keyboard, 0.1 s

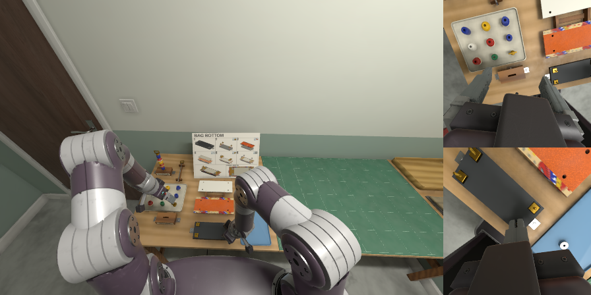R 29 834 278, -24 95 20, 65 0 76, 3. L -273 695 396, 11 97 23, 91 -1 -43, 94. Base. Camera 886, 0 69 72, 100 0 0

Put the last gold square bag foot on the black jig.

R> x3
